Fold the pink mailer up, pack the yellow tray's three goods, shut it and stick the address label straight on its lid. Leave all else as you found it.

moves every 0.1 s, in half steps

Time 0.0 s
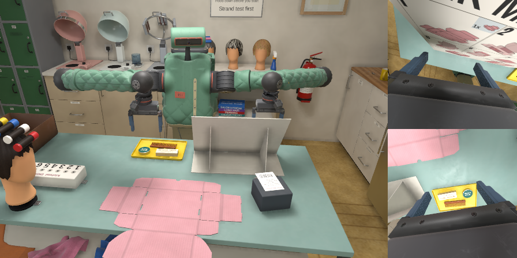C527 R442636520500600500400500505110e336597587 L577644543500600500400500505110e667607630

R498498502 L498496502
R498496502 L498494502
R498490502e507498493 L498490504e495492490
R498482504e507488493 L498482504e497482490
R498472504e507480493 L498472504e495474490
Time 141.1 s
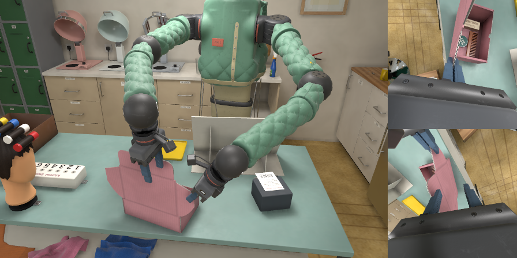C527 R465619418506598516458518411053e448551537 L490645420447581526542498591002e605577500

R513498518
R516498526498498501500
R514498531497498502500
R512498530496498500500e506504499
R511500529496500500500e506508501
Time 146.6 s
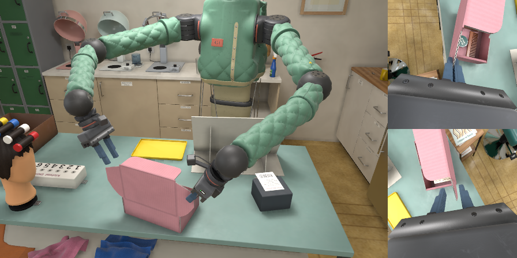C527 R422629452544588483459503409032e378561585 L489645421447581526542498591002e605577500

R438518529484502470500
R466524517488500481500
R488532507
R515538498499500498500e528526469
R525542491500502500497
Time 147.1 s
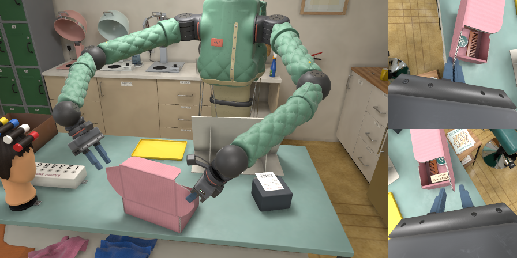C527 R416638454554581477458502409032e374571593 L489645421447581526542498591002e605577500

R531542490
R528538492
R518520496
hold
hold
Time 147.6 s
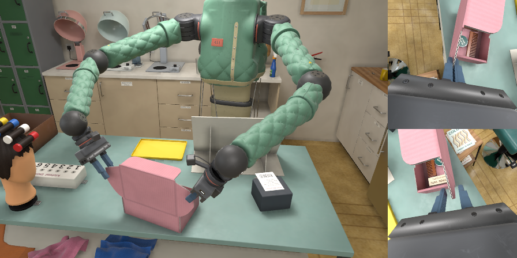C527 R420645452553581477458502409029e377575591 L489645421447581526542498591002e605577500

R502496503500500500493
hold
hold
R503496501500500500490
hold
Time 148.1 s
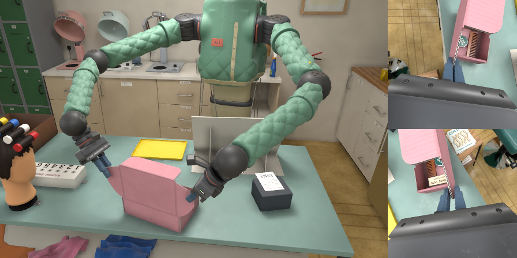C527 R420645452554581477458502409012e377575590 L489645421447581526542498591002e605577500

R504496502
R504496502500500500488
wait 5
R506496501
hold
hold
R506496501
hold
R506496501500502500500 L502496503500498500500
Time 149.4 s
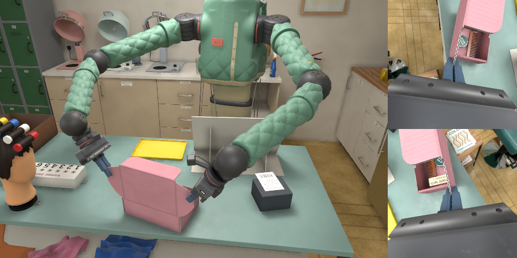C527 R421645452554581477458502409002e377575590 L489645421447581526542498591002e605577500

R508496505501512502500 L503496508500486500500
R511496510499528503500 L506496513500472500500
R515496517499546503500e484488517 L505496520498454501500
R519496519501560502500e481474519 L504496526500442500500
R520496518501560502500 L502496527500440500500
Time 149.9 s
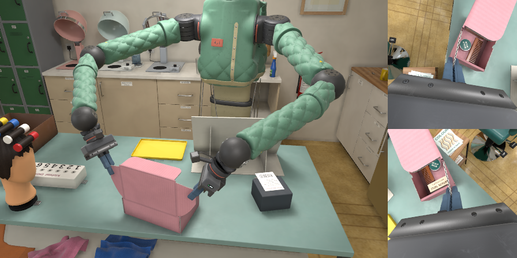C527 R423645455543582462432501426002e371571598 L490645424442581508512499599002e619576501

R521496515501558502500 L500496523499442498500e521464496
R522498512501554502500e504484491 L497498521501444497500e505452492
R521496508501552502500e510514489 L495496519501446497500e491452489
R521498508501552502500e515548491 L495500522502448499500e486472492
R522498510499552503500e518568491 L493498523500450500500e483506499
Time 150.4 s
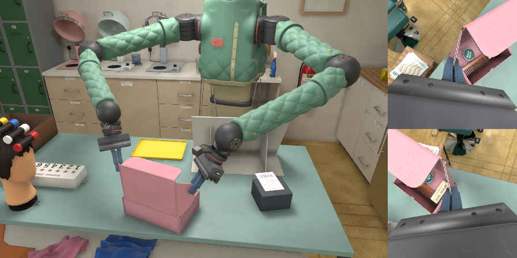C527 R427645457519582446405501468002e368568602 L490645429446581478461499592002e627563500

R524500509495552503500e524580490 L493500523496450500500e486544504
R526502508493552504500e531588486 L494502525494450501500e485572509
R526500505493556504500e540576473 L491502524493444504500e474570507
R528502504492560503500e544558461 L488502522494440506500
R528504504488558503500e547550454 L486504523493442507500
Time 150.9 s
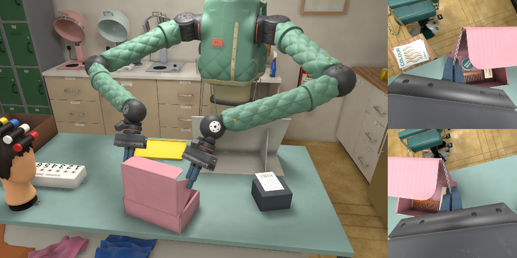C527 R433645459487579440402499519002e374586600 L487645435463579451421501562002e625574502

R526506505484552505500e546548460 L489506521487448510500
R523510511475538509500e536550478 L496510524479462515500
R519514519467522511500e524548497 L504514526471478518500
R516520526463510516500 L511520529467490518500
R514524527462504519500 L514522527462496519500
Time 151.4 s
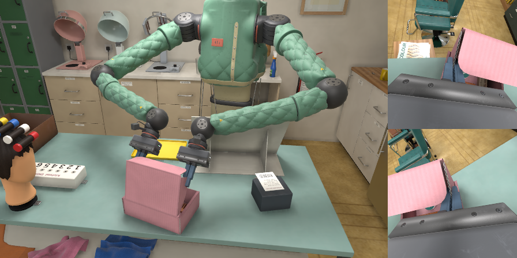C527 R438649462464562430412501547002e379597598 L486649441471562427407498536002e624587505

R511528526462500519500 L513526525462498519500
R508526521464500518500e515548517 L512524519465500515500
R506524517472500515500e515538509 L509522515470502512500
R504518514480498513514e512526504 L507516512479502508500
Re509514499 L505506509489502505500
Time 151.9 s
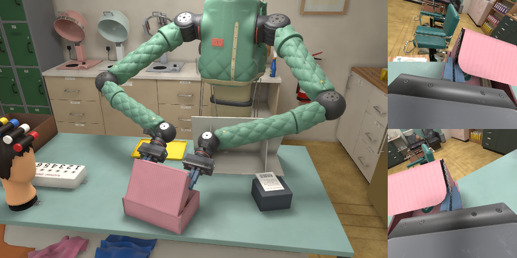C527 R441654467458536417411503546002e381607604 L488655445464536414407497537002e629602512

L503500505
R501496502498500501500
R503498505
R509492518
R516484533
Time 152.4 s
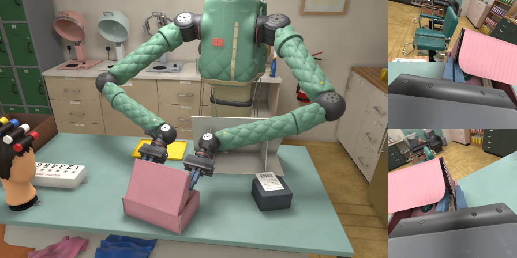C527 R441655469458533415411502545016e381607606 L488655446463533413408497538002e629603512

R526476554e496502509
R534470566501500502504e493498511
R537466560512488512500e485480507
R534464536525474522507e479454492
R527462509541460536500e473418475 L501498502498500501500
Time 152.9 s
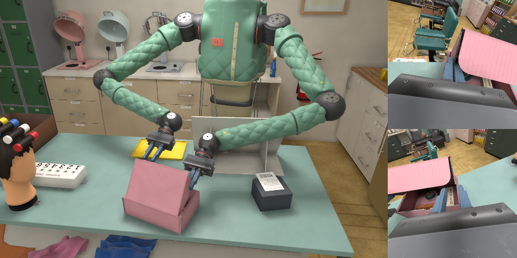C527 R449648482463537415408492537027e376602609 L488655446463533413408497538002e629603512

R524460492554446546507e473390460
R519456486562440551500e480374449
R518458487562440551508e490372442
R519456486562438551500
R517454485565436552507
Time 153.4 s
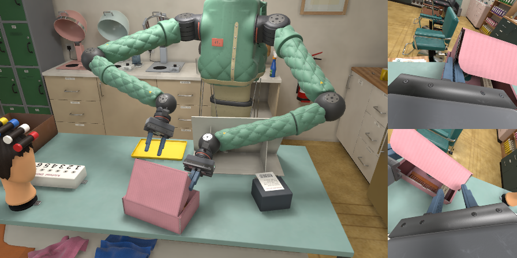C527 R454639479481567428419447473042e371572598 L488656446463533413408497538002e629603512

R512458481566436553500
R509466476564438550504
R503480467568452526500e557450420
R500498462572476495504e559504428
R498516454574492475500e567528426
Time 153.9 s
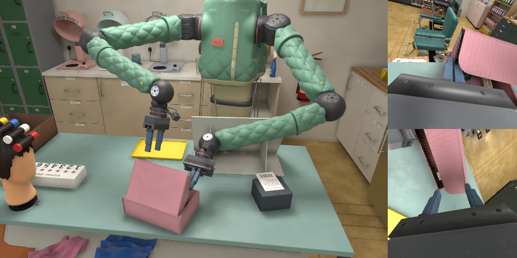C527 R455633472485594470460466415057e381552581 L488655446463533413408497538002e629603512

R495522447570498468500
R497518450561500469500
R500512462549502477500
R501506483528500488500
R502500496511500495503
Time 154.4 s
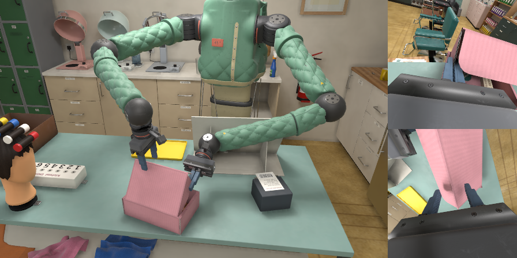C527 R454638460507598518459519411057e397559565 L488656445463533413408497538002e629603512

hold
hold
hold
hold
hold
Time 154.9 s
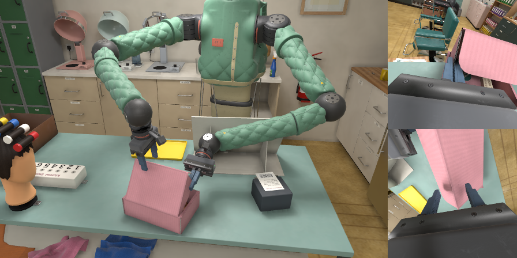C527 R454638460507598518459520411060e398560564 L489655446463533413407497538002e629603512

hold
hold
R498498504 L497496502
hold
L497498502
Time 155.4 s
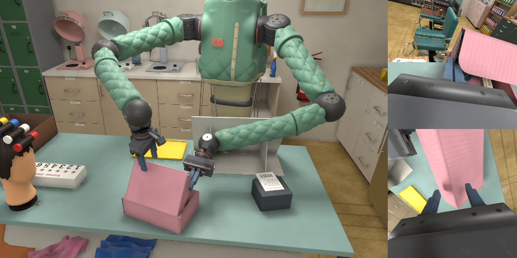C527 R454639460507598518459520411060e397560565 L488656446463533413408497538002e629603512

hold
hold
Le485496495
Le480480487
R499496503 Le477462479
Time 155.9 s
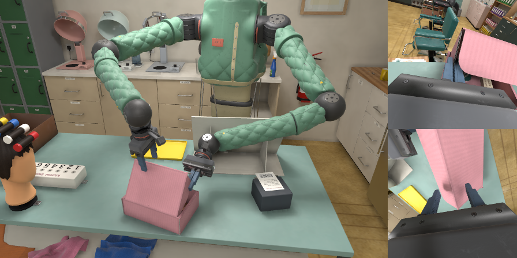C527 R454639460507598518459520411060e397560565 L488656446463532413408497538002e628601511

Le473454475
Le469448472
Le467448473
Le464448475
Le465446477
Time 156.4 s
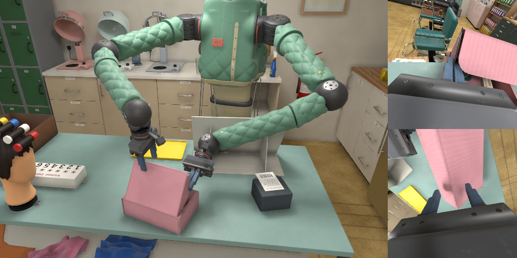C527 R453638460507598518459520411060e397560565 L488656446463532413408497538002e624586504

Le461450479
Le463458483
hold
hold
R501506502500500500497
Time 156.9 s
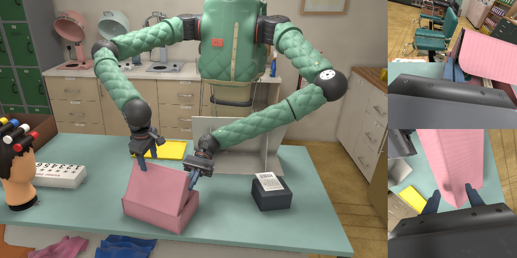C527 R453639460507598518459520411060e397560565 L488656446463533413408497538002e619577501

R501516502500500500495
R499522503
R499520503500502500496
R500512504e521510485
R502504503498500501500e519506486 L501496502500498500514
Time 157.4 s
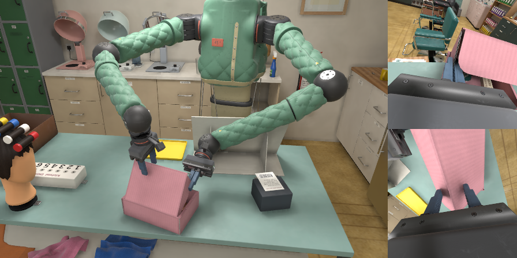C527 R453644460507598519458520411051e398562564 L488656446463532413408497538002e619577501

hold
hold
R499498503
L500496504
L505492516
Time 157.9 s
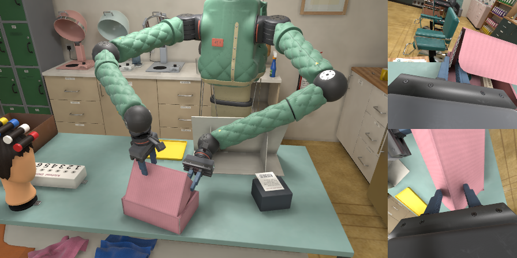C527 R453644460507598518458519411051e398561565 L488656446464533413407497537016e619577501

L512486530e503500501
L522480547e514492500
L527476551503502498505e525494503
L533484531523504488500e542494507
L536492506544508475500e549486507
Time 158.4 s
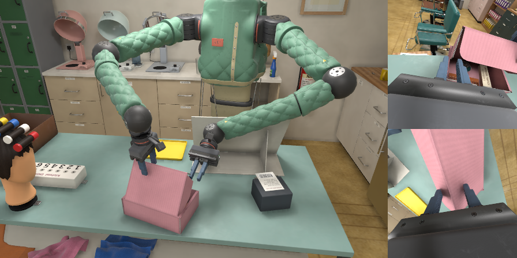C527 R453644460507598518458519411051e398561565 L495652455465544417408498539021e627574502

L537496491552514470514e538458500
L531498486549528472500
L523498481541540475500
L520498478534544479518
L509498485522542486500e482424490
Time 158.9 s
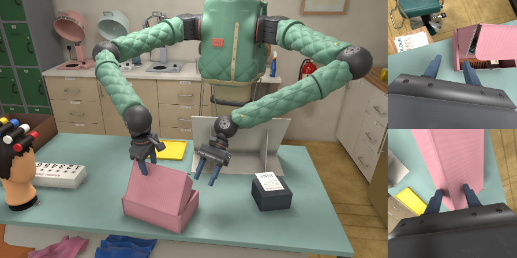C527 R453644460507598518458519411051e398561565 L501653450460577451423500564052e635556501

L504498488512540493500e472436489
L502502492509538495500
L502504492510538494500
L503498489510536496493
L501502490505538497500
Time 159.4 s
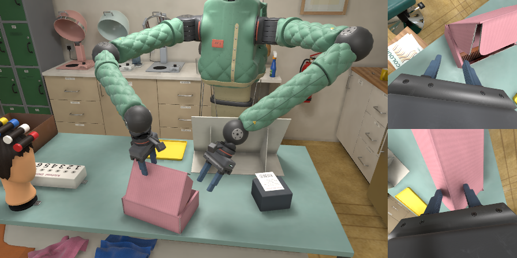C527 R453644460507598518458519411051e398562565 L502654447451582472447497585052e631539500

L499502491502536496500e480524494
Re523508484 L494502490502536499500e503576498
L497506492502538499485e515612502
L495508489500544500500e505618504
L489504486497550502500e485608502
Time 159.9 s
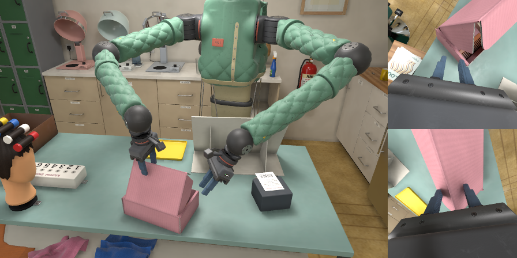C527 R453644460507598518458519411051e398561565 L500655443445583494484496599030e633552500

R499498503500500500497 L483504484496554505485e465598500
R500500504499500498509 L482506486497560502500
L483506487495562503491
L481508493495564503500
L483512496497548502532e417552495
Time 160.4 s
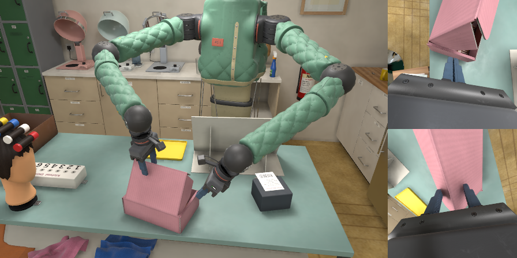C527 R453644460507598517458518411051e397561565 L497658439446582519532499595002e625571501

L478514499498526501500e428534498
L480518503498506501540e441530496
R500498504 L482520509497500499540
L481520512499500498540
L481520512500500500534
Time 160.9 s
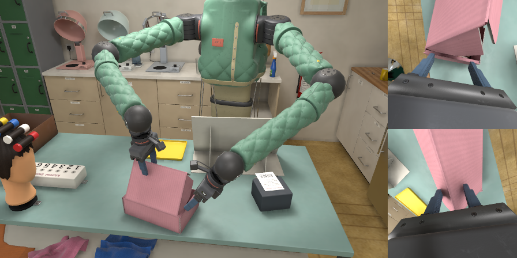C527 R453644460507598517458519411051e397561565 L491664440448582525543500591092e616575500

R499498503 L485520509
L491520505
R501502506497500502497 L498518501
R505508511488500507496 L501518502
R506516517477500512500 L502514503
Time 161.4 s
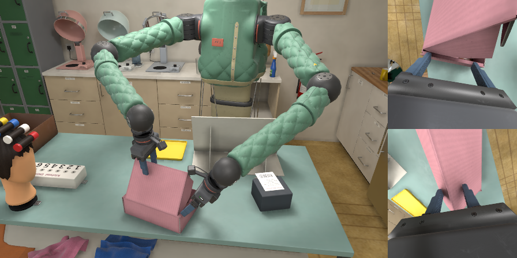C527 R454645461504599511458512410047e396561566 L489669440447581525542500591096e614579501

R508524521466500517500 L500512504
R505528520460500520496
R505530516460498520500e483504518
R506528513459498518496
R506524510461500517500
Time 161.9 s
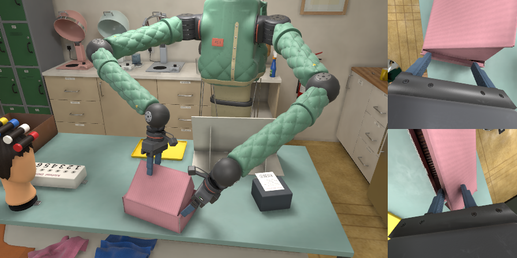C527 R455652465488596476459473413039e388560573 L489669440447581525542500591096e613580501

R505524511466500517497
R504526510469500514500
R505528511474498511503
R505526511479498511500
R504518510486500508500
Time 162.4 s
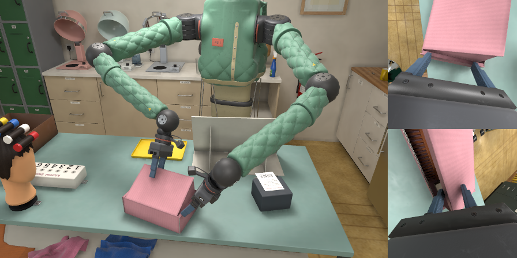C527 R457659467478586453464448422041e386565577 L489669440447581525542500591096e613580501

hold
R501502502498500501500
R501500502
R501500502500500500497
R499498503502500499509
